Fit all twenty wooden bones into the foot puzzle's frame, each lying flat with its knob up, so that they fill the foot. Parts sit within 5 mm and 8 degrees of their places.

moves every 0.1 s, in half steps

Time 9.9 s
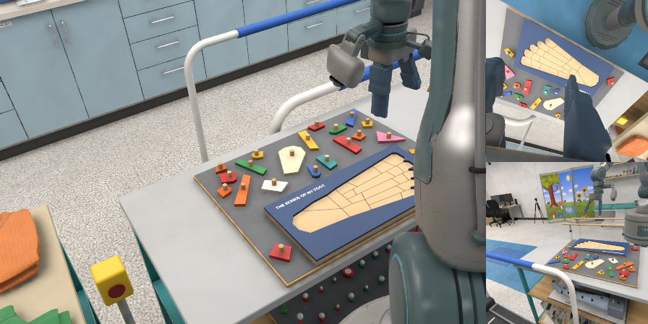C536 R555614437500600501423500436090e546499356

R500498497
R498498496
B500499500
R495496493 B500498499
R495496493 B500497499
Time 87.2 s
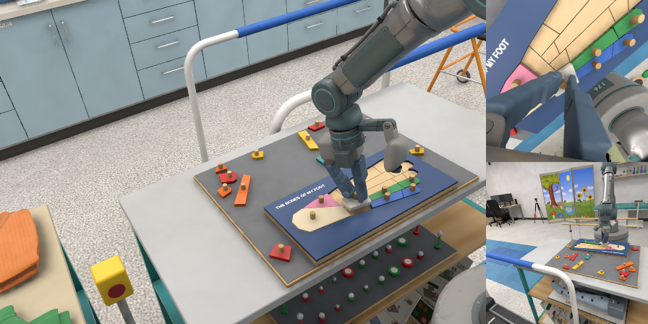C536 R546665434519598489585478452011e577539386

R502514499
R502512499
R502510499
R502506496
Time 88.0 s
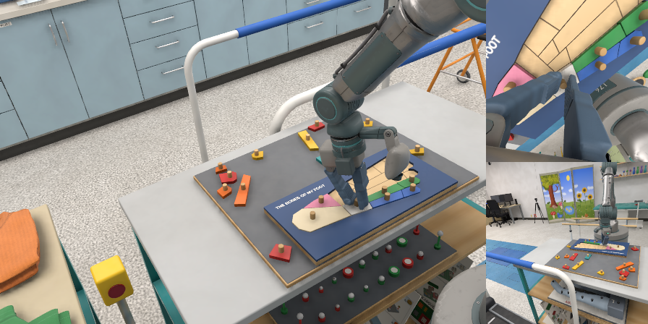C536 R547669433519598489585478452011e576539388

R502498499
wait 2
R503498498500500500506
hold
R505494497502502499500
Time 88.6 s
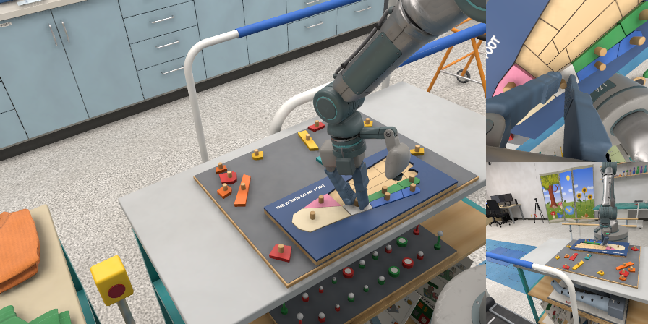C536 R547669433519598489585478452017e576539388

R503488498
R503476498500500500500
R500464500
R492460510500496500500
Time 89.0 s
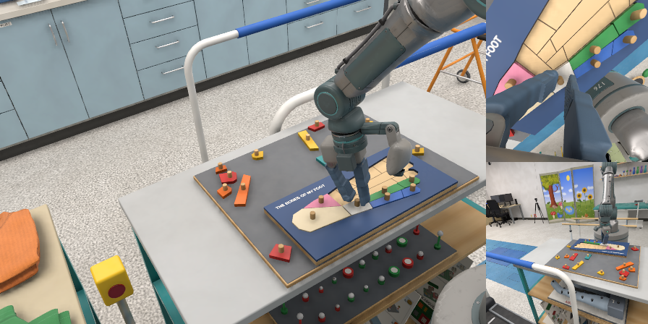C536 R548665433519598489585478451017e578538385

R478464524500492500500
R458480545500486500500
R439490565500482500500
R423498581500478500500
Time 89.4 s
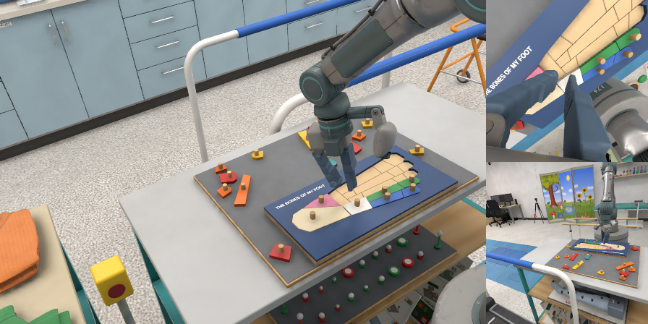C536 R540660441520598491588478459017e574540389

R413498591500474500500
R409500595500472500500
R407498596503472501500
R407498598503472501500
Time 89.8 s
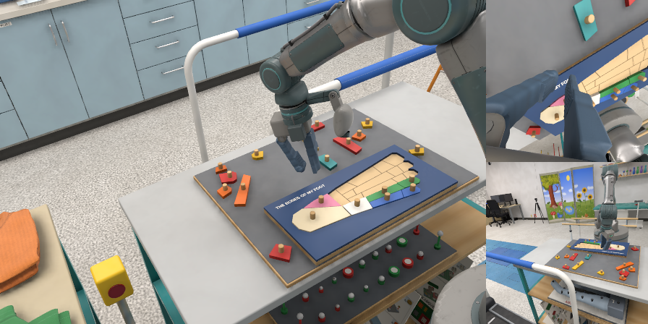C536 R522660460522597494594477476017e562551402

R408498596503470501500
R407500597502470501500
R409498594502472502500
R421498584502476502500
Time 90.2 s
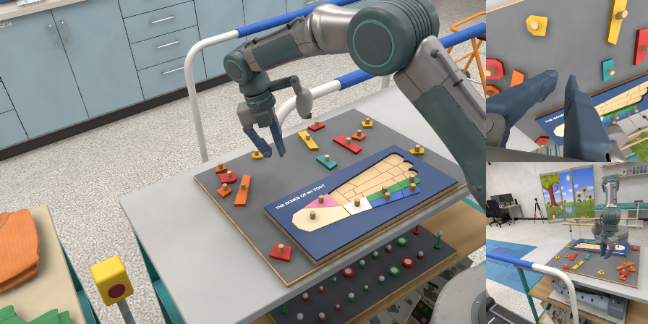C536 R503660479523597499597477495017e549567414

R436500570502480502500
R458506548502486502500
R473514529502492502500
R490512512
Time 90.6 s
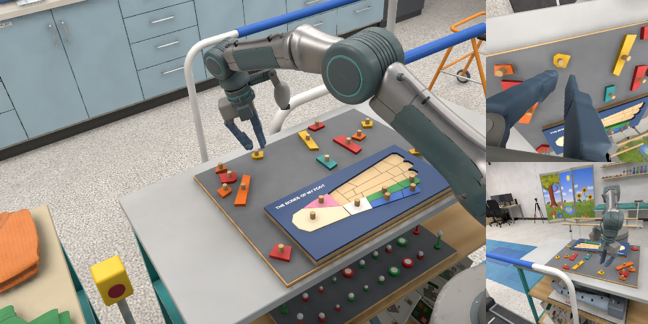C536 R493662490523597501597477505017e541581421

R498506504
hold
hold
R500510510
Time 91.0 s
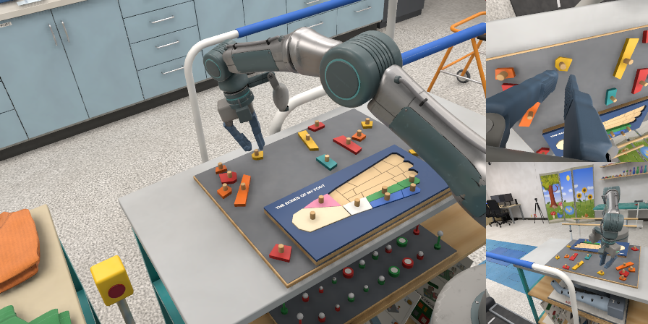C536 R492663491523597502597477505017e541582421

R498522518502498500500
R498532518
R500528510
R502524504
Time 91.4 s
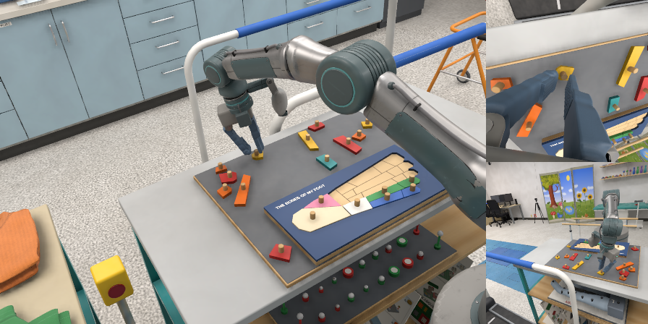C536 R491668494523597502597477506017e540587423

R504520500
R502516498
R502506498500500500493
hold
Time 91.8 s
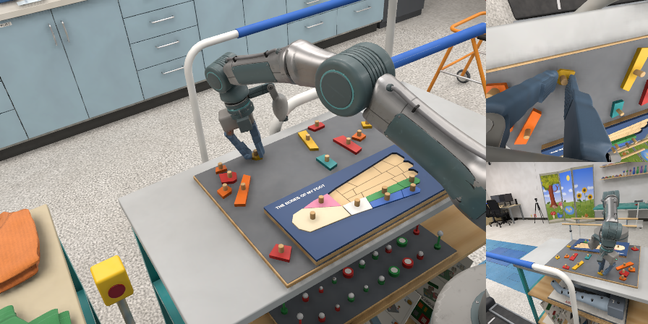C536 R492672494523597503597477506017e539588424

R502500498
hold
R502498500500500500497
hold
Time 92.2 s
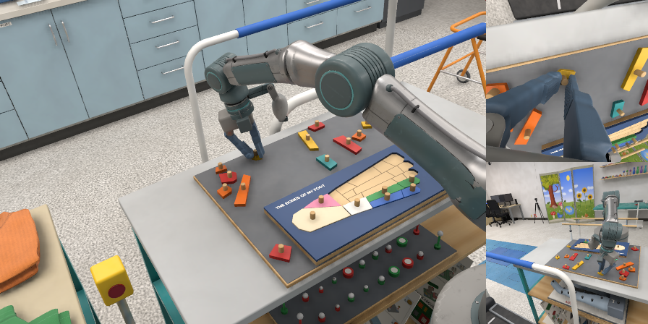C536 R491672494523597503597477506011e539589424

hold
R504492498
R504486498
R502472500
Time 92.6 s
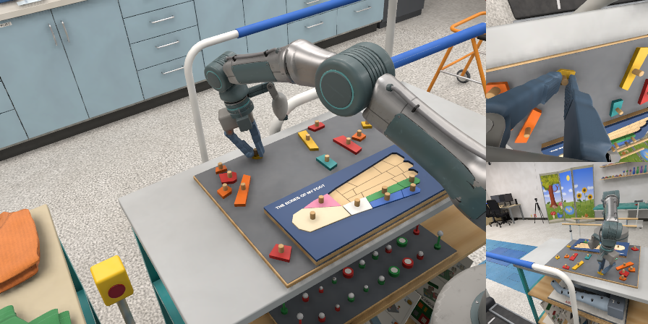C536 R492670494523597502597477506011e539588424

R504460498500502502500
R516452494500512502500
R534452486500526500500
R557462476500548500500
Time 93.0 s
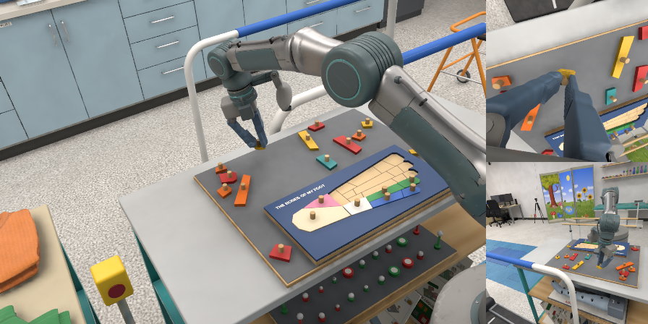C536 R495662493523597500597478494011e542583423

R577470467500568500500
R600482458498586500500
R611490454498598501500
R616496451498604501500
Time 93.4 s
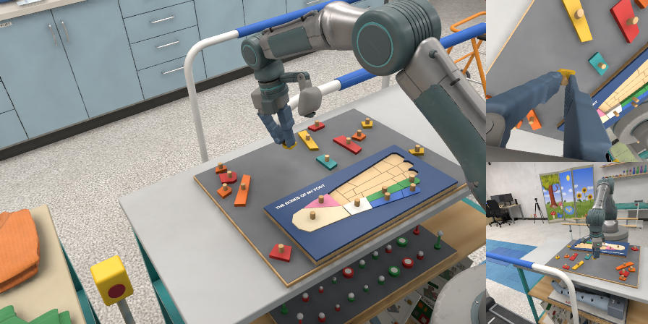C536 R515660485518598487577478440011e554569420

R614496452498604501500
R611496453497602500500
R612496455497602501500
R609496456498604499500
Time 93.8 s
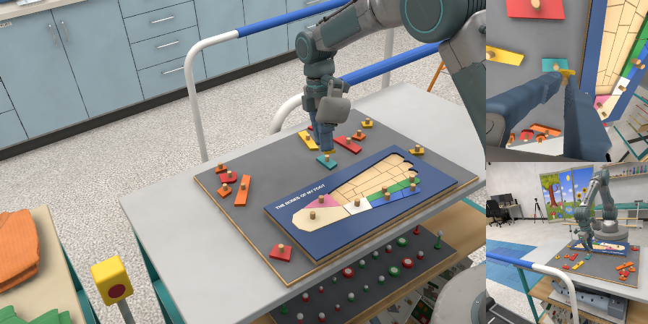C536 R537660476503598478518478404011e571555415

R610496456500604500500
R609498459500602500500
R609498460500602500500
R609498462497602499500
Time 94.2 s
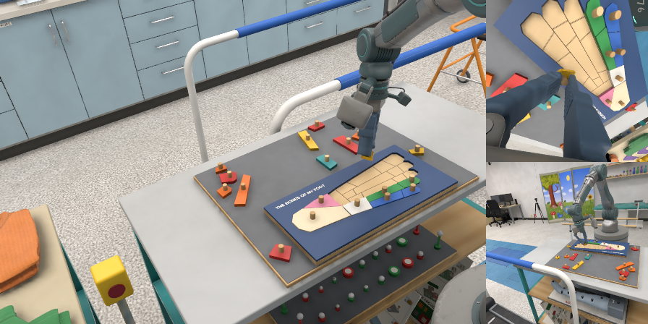C536 R559660468487597482450478416011e586545405

R605496463499600498500
R594496468499588498500
R579498474501572498500
R552504483499548497500
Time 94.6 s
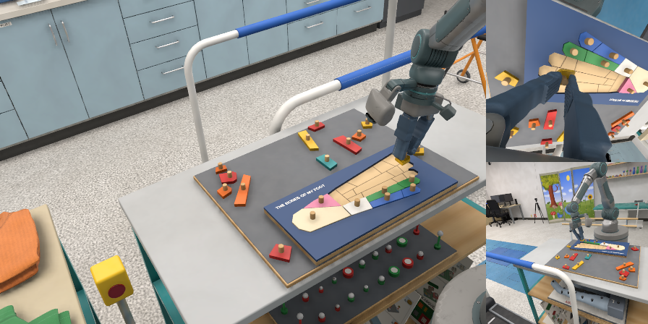C536 R576660463479597490414477454011e597539395

R532510488499530497500
R513516494
R506518495
R501512498
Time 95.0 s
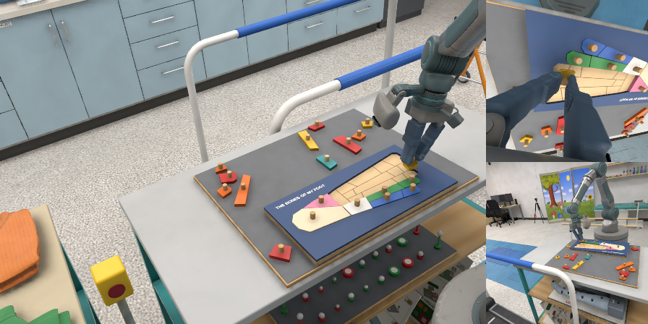C536 R580663461479597492409477466011e599539394

R499506498
hold
hold
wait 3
R497498497
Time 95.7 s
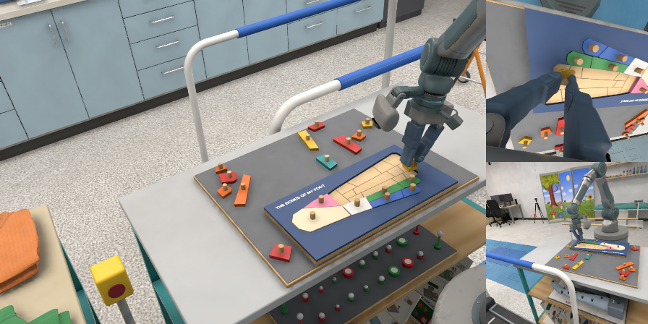C536 R580664461479597492409478465011e598539395

hold
hold
R501498498502502501500
hold
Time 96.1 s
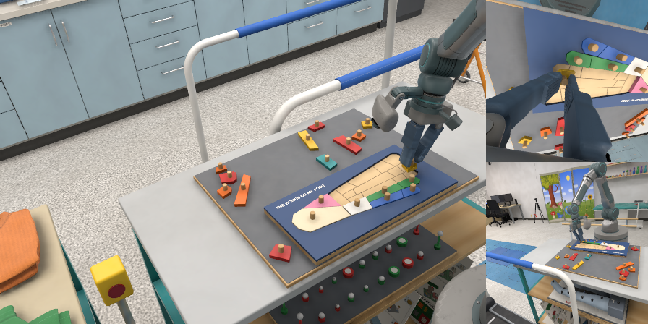C536 R580664461479597493409477466011e598539395

hold
R499498498
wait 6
R501500496498500501500
R500504494
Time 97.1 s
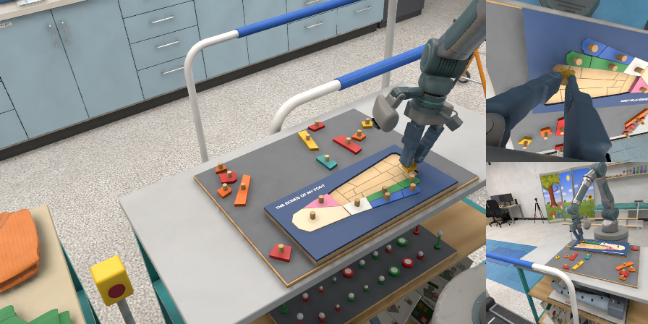C536 R580664461478597492409477466011e598539395

R502508494
R499510496
R499510498
R499512498
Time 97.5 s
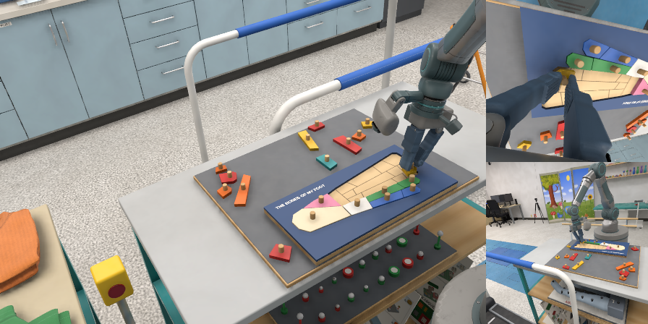C536 R580667461478597492409477466011e598540397

R499510498
R501508498
R502504499
R507502498
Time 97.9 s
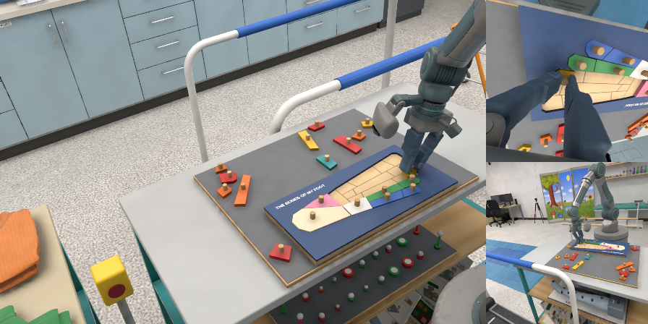C536 R580669461478597492409476466011e598540398

R507500498
hold
R501500498
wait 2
R501498498500500500506
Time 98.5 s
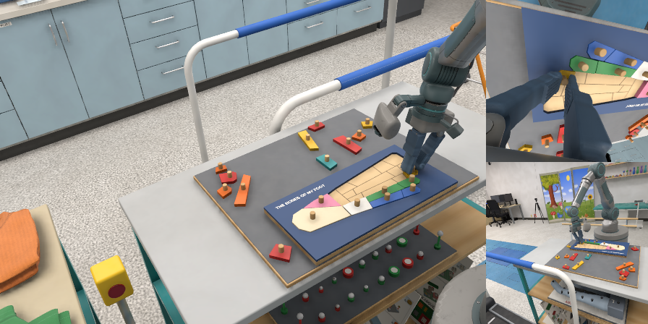C536 R581669461478597492409477466011e599540398

hold
R499494498
R497488495
R497476497
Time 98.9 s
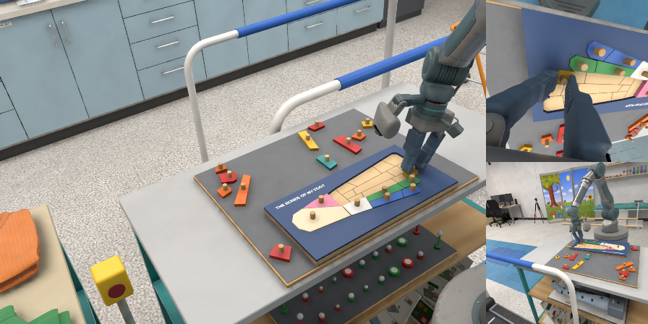C536 R581668461478597492409476466017e599540398

R494464498
R483460501
R468464501
R442478506
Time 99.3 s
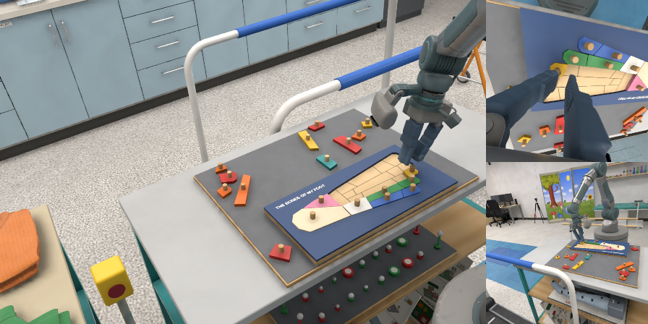C536 R577662461478597492409477466017e598539394

R418488511
R394496513500502500500
R383498516
R377498516501502502500
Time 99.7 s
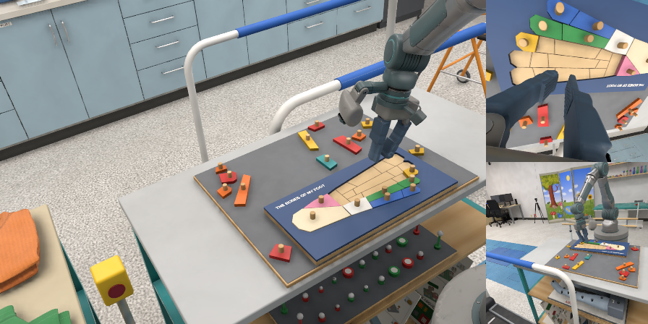C536 R558661464479597492408477467017e591540396

R375498516501502502500
R375498517
R375498517501502502500
R375498517
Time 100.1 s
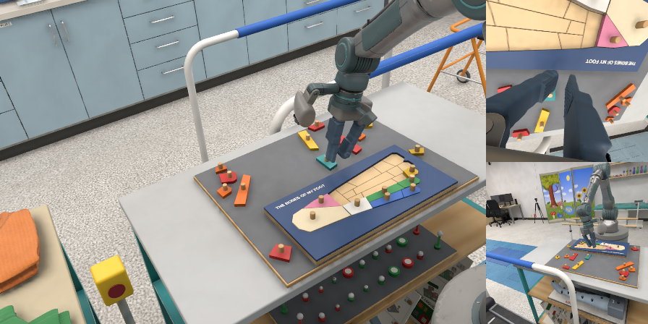C536 R533661468479597492408477468017e580544402

R375496518501502502500
R375498518
R375498518501502502500
R375498519
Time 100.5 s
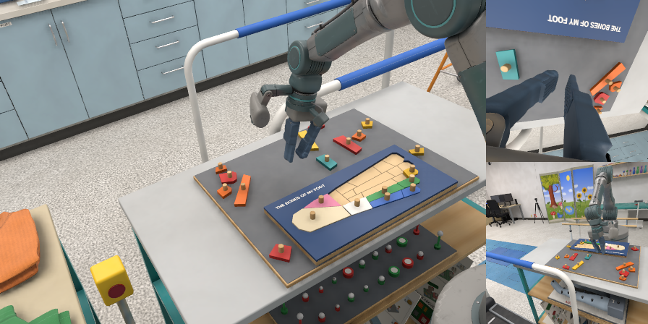C536 R508660471478597493408477469017e568551407

R375498519501502502500
R375498519501502502500
R378498518
R391498516499502504500
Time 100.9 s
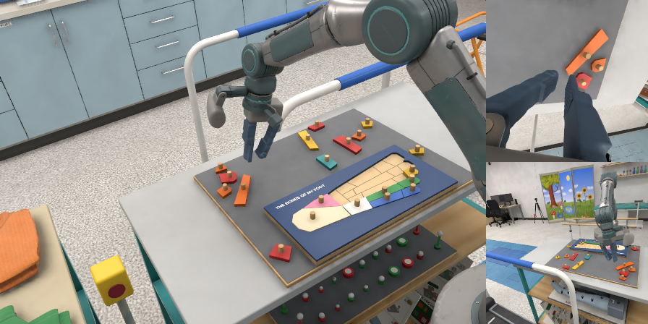C536 R483660475478597493407477470017e554562412

R412500513
R442506510501502502500
R466512506
R485512503
